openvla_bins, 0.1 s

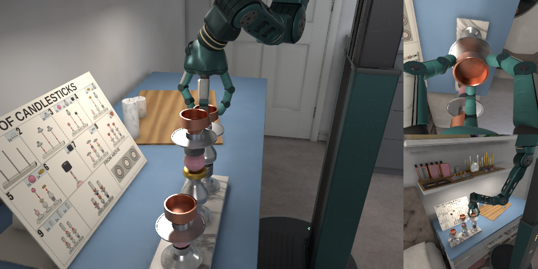R 8 -52 767, -1 90 44, 83 26 -50, 54, tips 0 -35 152, 31 18 152, -30 17 152. Base. Camera 1285, 1 -89 -45

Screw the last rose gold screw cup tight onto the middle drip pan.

129 128 129 128 92 109 107 128 128 128 128 128 128 127 129 128 128 128 128
